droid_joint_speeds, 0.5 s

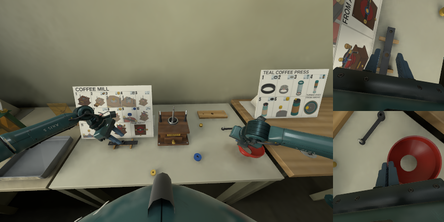R joints 63 74 -88 121 -140 74 95, 427 -379 78, 40 -30 -87, -60 -80 0, 3. L joints 57 56 -72 90 -80 66 -66, 468 232 61, -1 -50 -87, -100 0 1, 38. Torso joints 422. Base. Head -2 41. Camera 113 -3 558, 75 -2 -66, -3 -100 0

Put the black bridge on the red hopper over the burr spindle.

[0.38, -0.20, 0.09, 0.21, 0.33, 0.25, -0.36, 1.00, 0.03, 0.01, -0.03, 0.00, 0.01, -0.01, 0.00, 0.65, -0.002, 0.000, 0.000, 0.000, 0.00, 0.00]
